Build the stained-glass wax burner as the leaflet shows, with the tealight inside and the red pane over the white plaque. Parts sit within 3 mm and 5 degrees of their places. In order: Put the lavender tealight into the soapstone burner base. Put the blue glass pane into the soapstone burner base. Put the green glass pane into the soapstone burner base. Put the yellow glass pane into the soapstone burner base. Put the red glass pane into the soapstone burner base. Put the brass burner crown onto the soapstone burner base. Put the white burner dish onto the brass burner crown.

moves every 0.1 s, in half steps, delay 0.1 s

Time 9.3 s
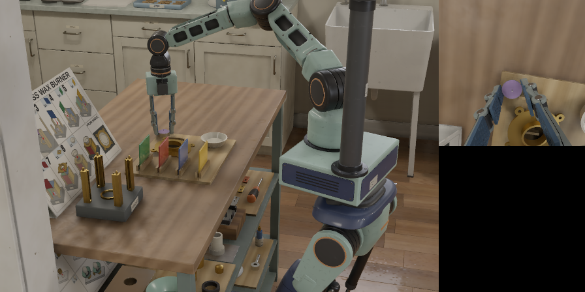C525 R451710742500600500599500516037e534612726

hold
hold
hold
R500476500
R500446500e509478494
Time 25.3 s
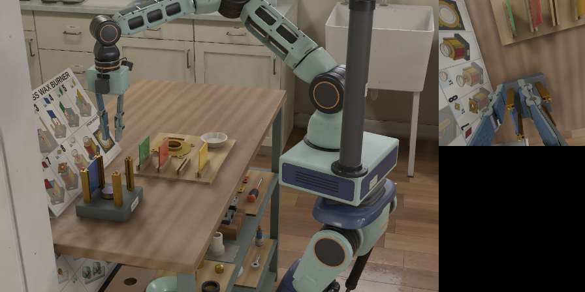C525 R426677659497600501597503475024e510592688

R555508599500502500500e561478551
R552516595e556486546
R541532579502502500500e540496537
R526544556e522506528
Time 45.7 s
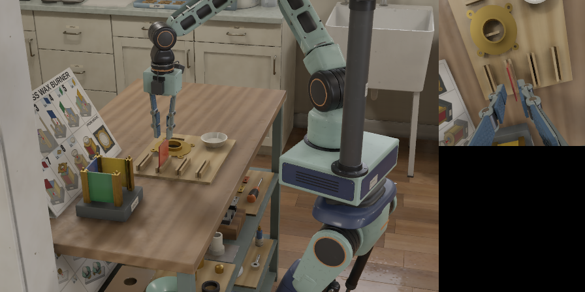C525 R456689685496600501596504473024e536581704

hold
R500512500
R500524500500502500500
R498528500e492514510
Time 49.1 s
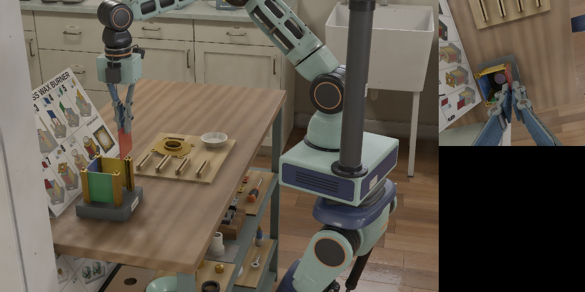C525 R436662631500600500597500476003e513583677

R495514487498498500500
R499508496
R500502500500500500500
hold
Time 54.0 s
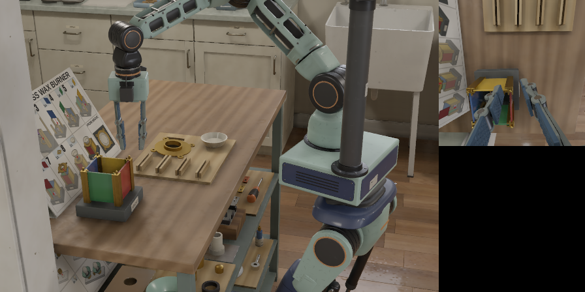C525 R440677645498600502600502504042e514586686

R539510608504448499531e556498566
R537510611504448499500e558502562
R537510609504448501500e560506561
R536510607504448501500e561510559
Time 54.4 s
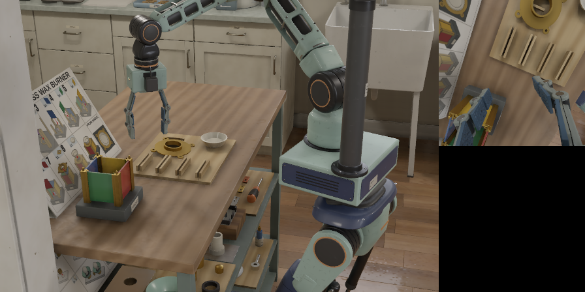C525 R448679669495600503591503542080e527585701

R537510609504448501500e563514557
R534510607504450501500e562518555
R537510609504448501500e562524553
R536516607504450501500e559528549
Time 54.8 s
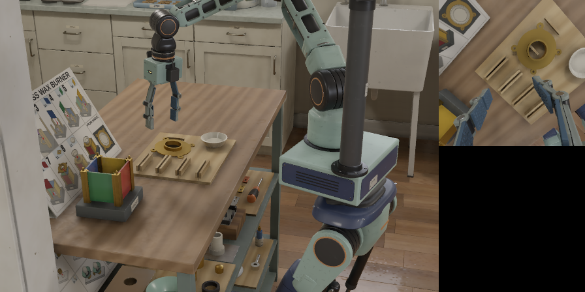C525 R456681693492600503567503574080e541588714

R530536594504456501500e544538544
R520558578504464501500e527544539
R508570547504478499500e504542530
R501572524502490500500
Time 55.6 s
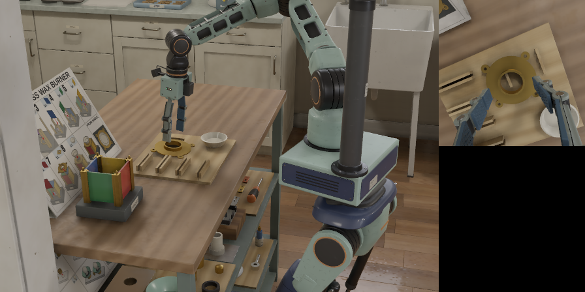C525 R461702715491600503539501592080e550603728

R500500500
hold
R500502500
R498518498502500502500
R495532497502500502487
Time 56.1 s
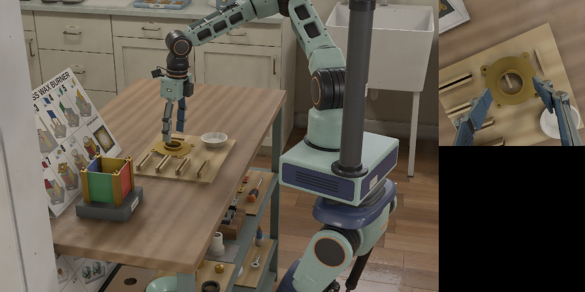C525 R461703715490599504539500592080e549603728

R495534497e489520508
R498528500
R500516502
R500504500
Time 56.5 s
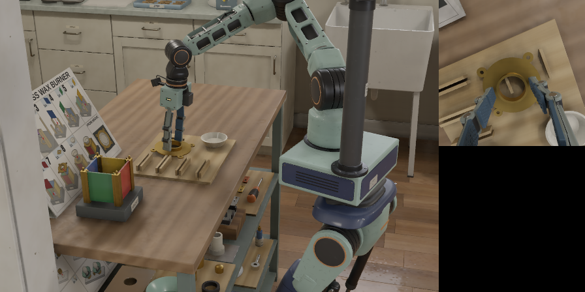C525 R460709714490599505539500592067e547606729

hold
R500500500500500500479
hold
hold
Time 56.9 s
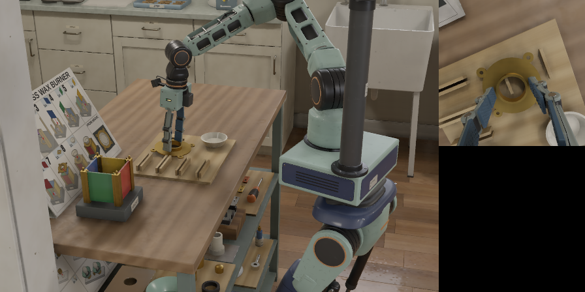C525 R460709714490599505539500592061e547606729

hold
hold
hold
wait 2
R500478500
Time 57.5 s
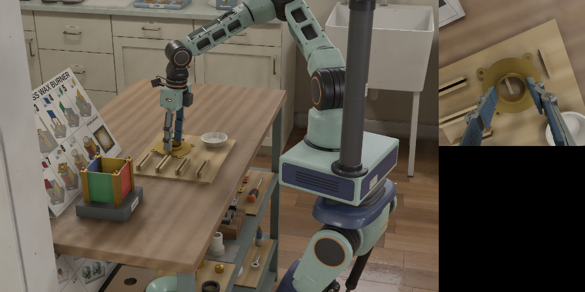C525 R460709714490599505539500592057e547606729

R500452500
R502422500e522466487
R500400498e523462483
R493388487e516456476
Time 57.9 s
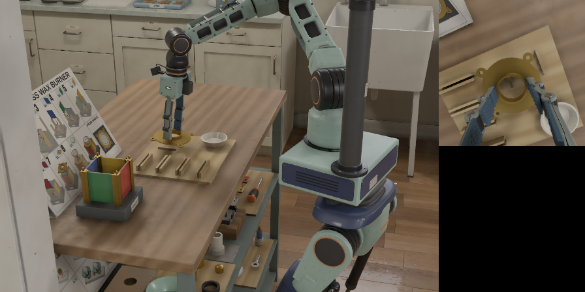C525 R460697714490599505539500592057e550602727

R486392470e500458471
R473416440500498498500e475466468
R462446416499496496500e450478465
R453470401499496496500e435488464
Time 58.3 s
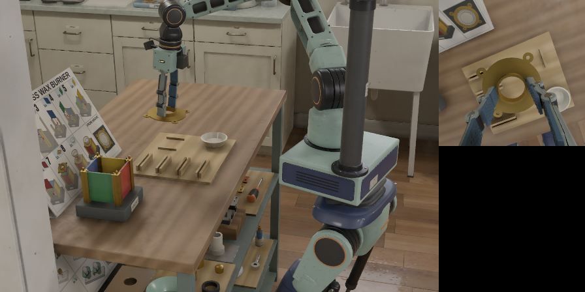C525 R456677705491599504538500592057e550593721

R452488394499496496500e427496464
R454496393500494498500e425502462
R452496394500494498500e426506458
R452496394498496498500e425510454
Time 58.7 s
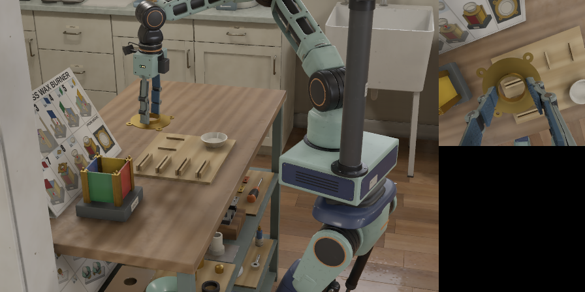C525 R445674679494600504534499594057e530592711

R452496394497496496500e426512448
R454496395e427514444
R454496395500496498500e428518439
R452496394498494498500e429522433
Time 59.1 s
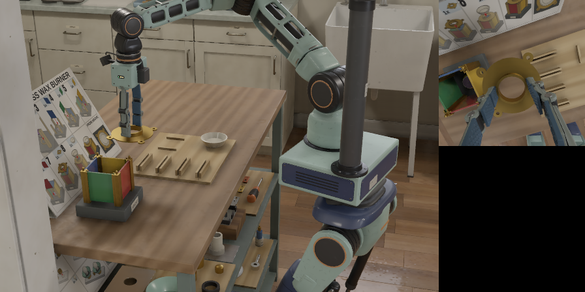C525 R436673658497600502533499595057e517595701

R452498398498496498500e434524428
R458500406500496498500e445524430
R465502421500496500500e455522438
R477510448
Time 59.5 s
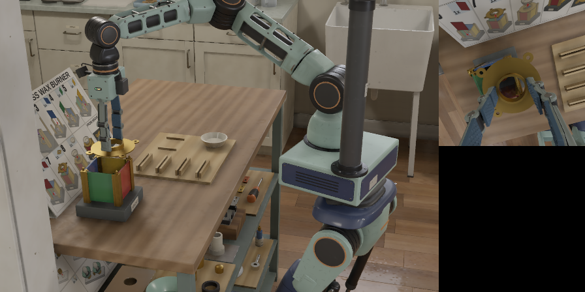C525 R426673636499600502529498596057e502600685

R487518474
R494514491498500500500
R500506498
R500502500
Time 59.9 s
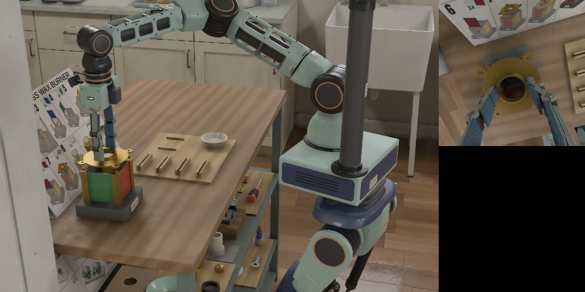C525 R423677630499600501529499596057e497603679

hold
hold
R502498500
hold
R500502500
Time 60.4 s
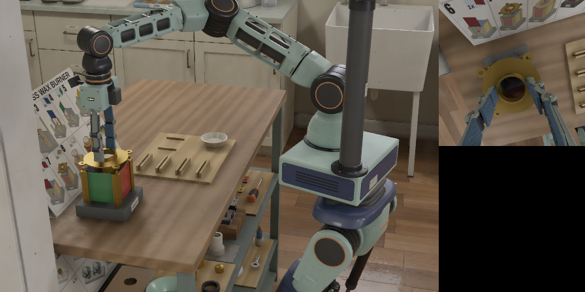C525 R424677630499600501529499596057e497604679

R500506500500498500500
R502508500
R502508500
R500508500
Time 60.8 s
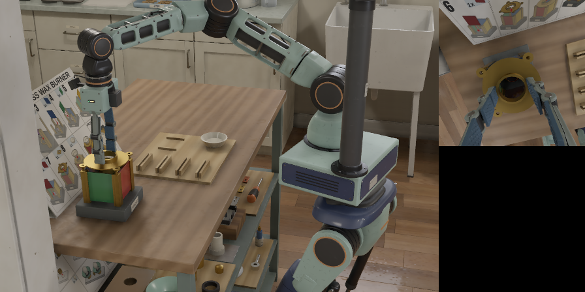C525 R424679630499600501528499596057e497604679

R500510500
R500510500
R500508500
R500504500
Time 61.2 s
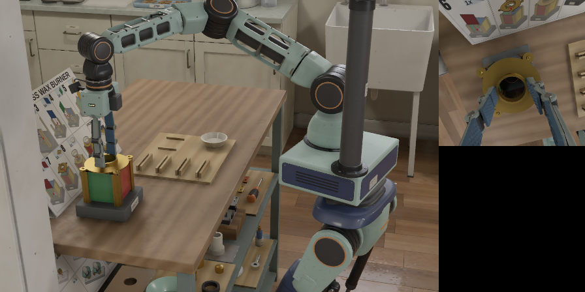C525 R424681630499600501528499596057e497605680

hold
hold
R500500500500500500515
hold
hold
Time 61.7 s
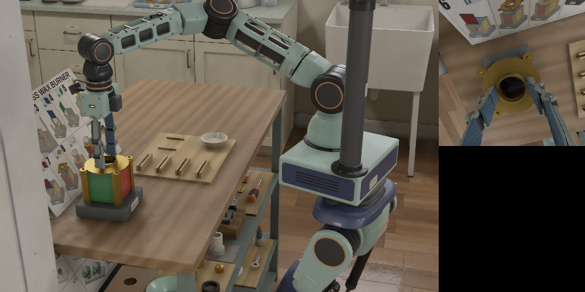C525 R424681630499600501528499596059e497605680

hold
hold
hold
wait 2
R502476502
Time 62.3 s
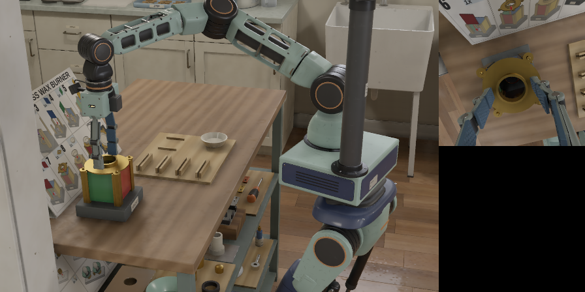C525 R424681630499600501528499596073e497605680

R506456507500500500532
R520460527e521480524
R537476550e537478552
R554494575498500498500e553472571
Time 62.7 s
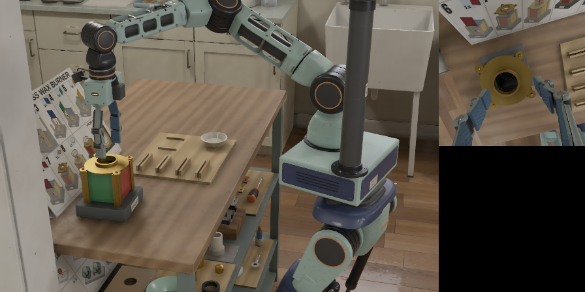C525 R427674634499600502528499596089e499602682

R568504590e570470582
R573510597e576474580
R574510599500502498500e580478573
R573510597e583482565
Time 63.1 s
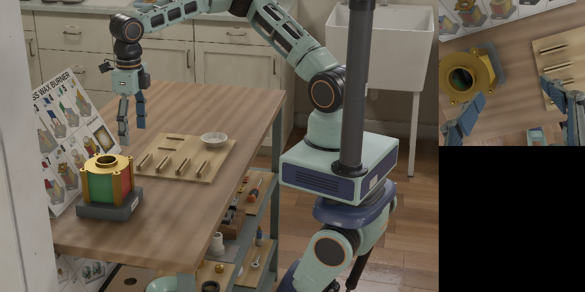C525 R441675654499600501528500596105e514595699

R573510597e586484560
R573510597e587488554
R574510599e588492549
R571510598e588498543
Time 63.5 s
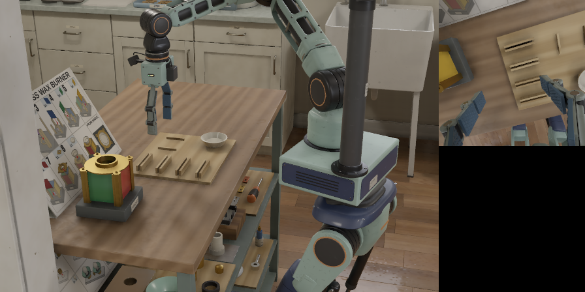C525 R457677676499600500528500596105e534591712

R571510596e587500537
R573510597e588504533
R573510595e587506527
R571512596500502498500e586510521
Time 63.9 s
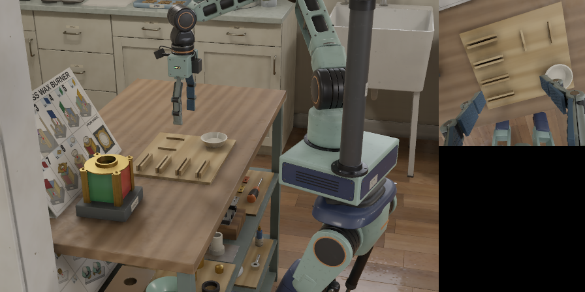C525 R473680698499600500528500596105e554591721

R569514596e581512516
R565532589e569520518
R557552576e553528520
R534570548e526530519
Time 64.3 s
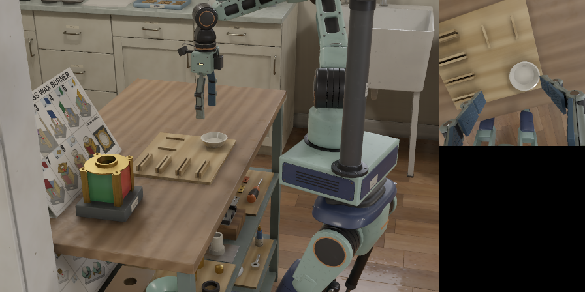C525 R488685718499600500529501596105e573595726

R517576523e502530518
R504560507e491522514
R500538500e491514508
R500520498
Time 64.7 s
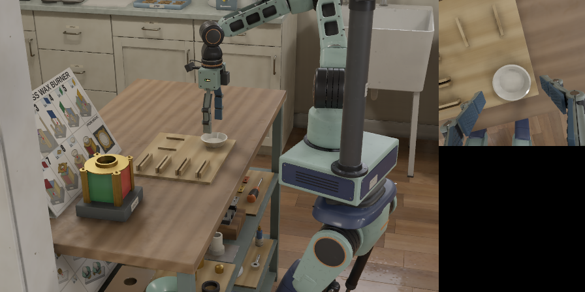C525 R491700723500600500529500596105e575602731

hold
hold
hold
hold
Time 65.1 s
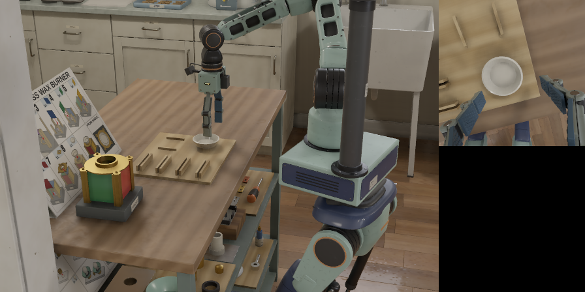C525 R491701723500600500529500596105e575602731

hold
R487496497
R474492491500502500500
R463496487500504500500
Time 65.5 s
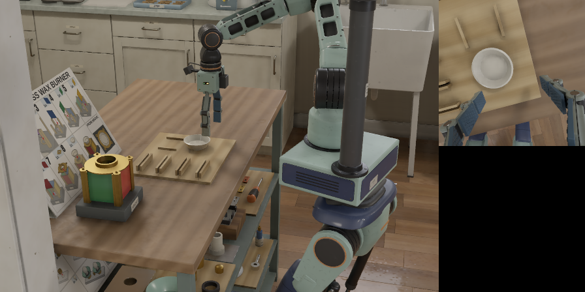C525 R489700723500600500529500596105e574602731

R460502486
R467504488500502500500
R476502493
hold
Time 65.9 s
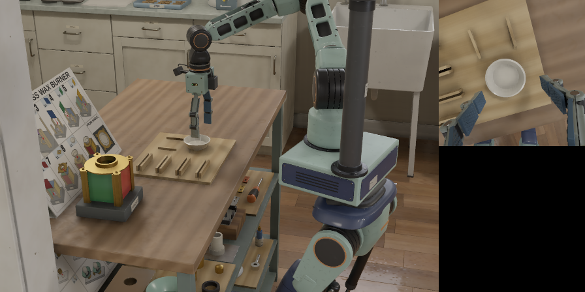C525 R482700720500600500532500595105e566602731

R498500500500500502500
R500500500
hold
R498500498
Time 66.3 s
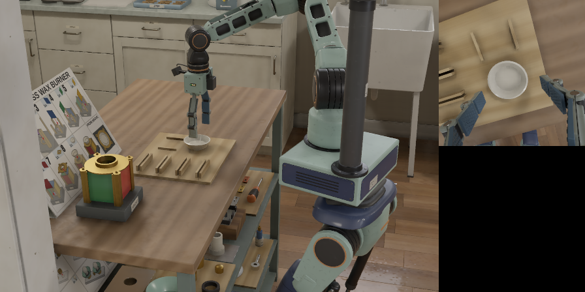C525 R481700720499600500532500595105e564602730

R491500498e491508504
R483502495
R485502495
hold
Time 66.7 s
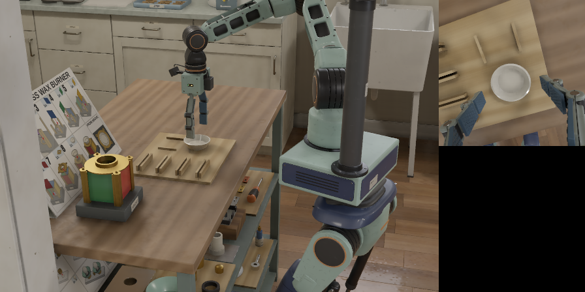C525 R478701719499600500531500595105e563603731

hold
hold
R502518500
R502534500500500500489
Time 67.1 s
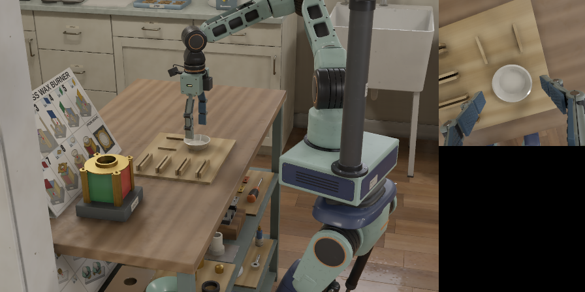C525 R478701719499600500532500595105e562604731

R502536500
R500528502
R500516500
hold
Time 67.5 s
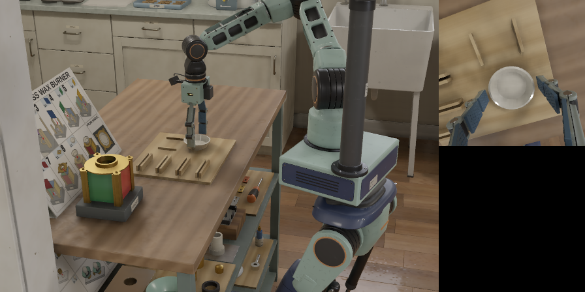C525 R479708719500600500532500595094e560606732

hold
R500500502500500500483
hold
R500500500
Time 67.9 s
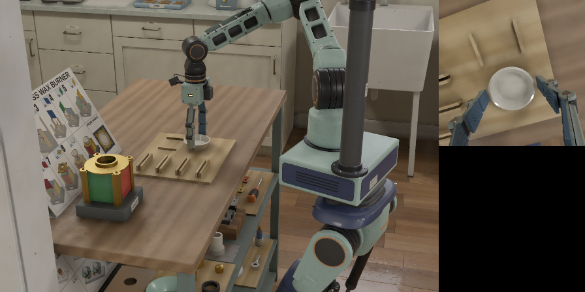C525 R479708719500600500531500595088e560606732

hold
hold
hold
R500500500500500500490
hold
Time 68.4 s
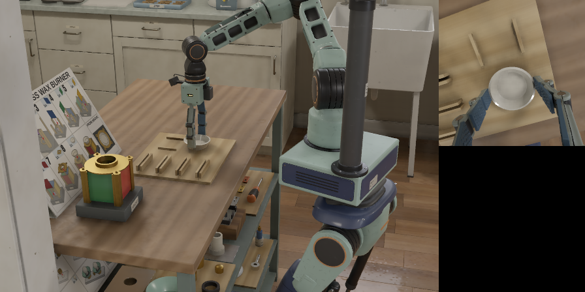C525 R479708719500600500531500595083e560606732

hold
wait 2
R500478500e506498501
R500452500
R500422500
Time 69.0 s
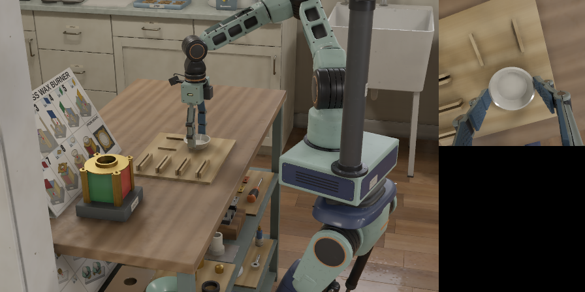C525 R478707719500600500531500595083e561606732

R500398498e518458478
R496386493e513458475
R488390480e498458472
R470412453e474464471
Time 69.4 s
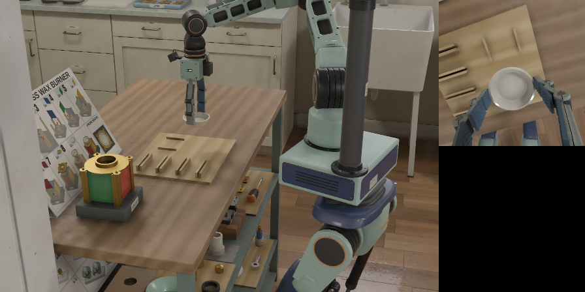C525 R478686718499600500532500595083e565597728

R453436428500500498500e449472472
R443464412e433480473
R439484402e425488473
R437496401e423494471
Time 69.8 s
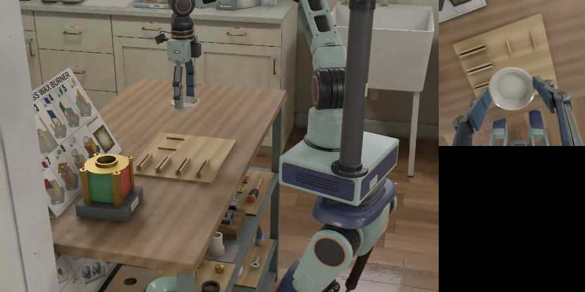C525 R469671704500600500532500595083e555591721

R437498401e420500468
R437496401e421502463
R437496401e420504459
R437498401e419508453
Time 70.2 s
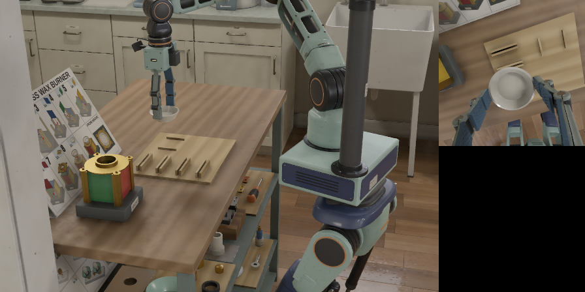C525 R456670682501600500532500595083e537590714

R437498403e422512449
R437498401e423516444
R437496401e424518438
R437496401e427520431
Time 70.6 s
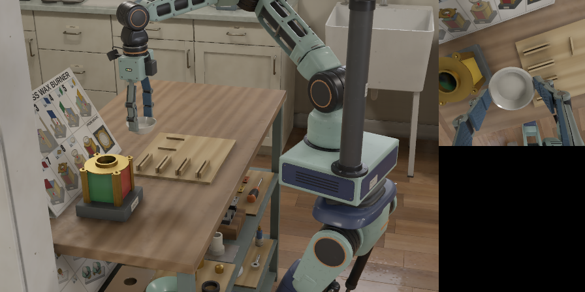C525 R442670660501600500532500595083e519593702

R437498403e430524427
R445498413e441524431
R454500426
R467508450
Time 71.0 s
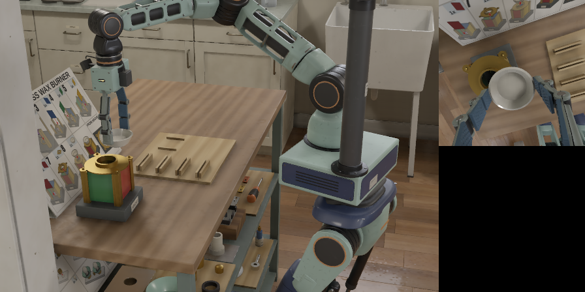C525 R429669638501600500532500595083e503599685

R479516470
R492514489
R498508498
hold
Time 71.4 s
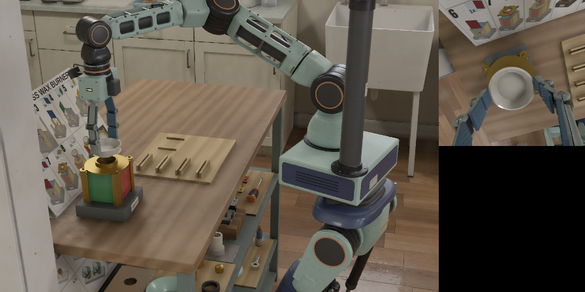C525 R424672630500600500532500595083e498602678

hold
hold
R502500500
R502504500
R500508500
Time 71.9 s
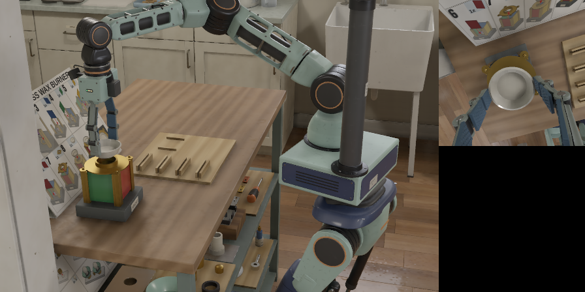C525 R424672630500600500532500595083e498602679

R500510500
R500512500498500498500
R500510500
R500510502500500500500
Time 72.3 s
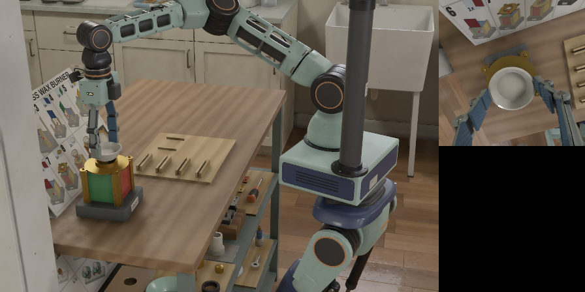C525 R424674630500600499532500595083e498603679

R500510500
R500510500
R500510500
hold
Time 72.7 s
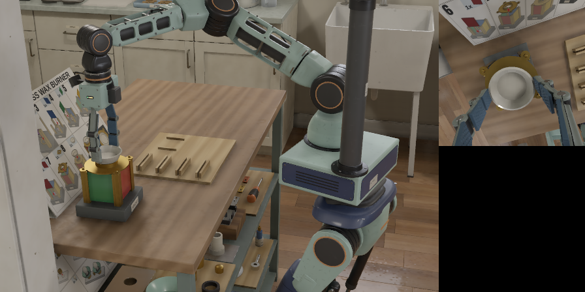C525 R424677630500600499532500595083e497603679

hold
R500504500500500500515
hold
hold
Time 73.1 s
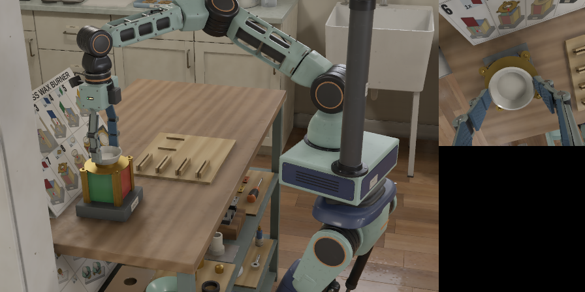C525 R424677630500600500532500595083e497603679

hold
R500494500
R500474500
R504450499e508488498
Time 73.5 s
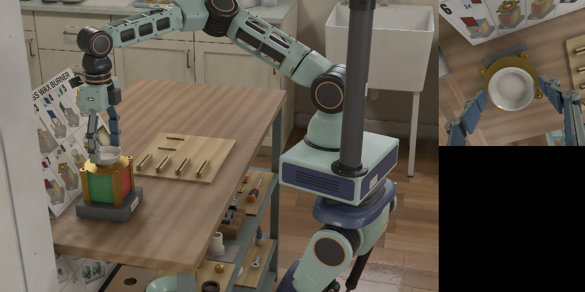C525 R424677630500600500532500595098e497603679

R515426501
R526414505
R538422506
R546442505
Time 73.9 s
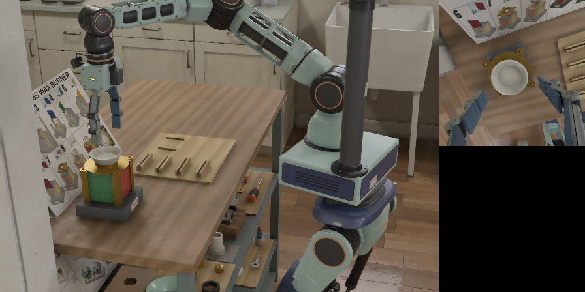C525 R427662631500600499532501595098e501597679

R536462507e528476517
R524478505
R511492502
hold
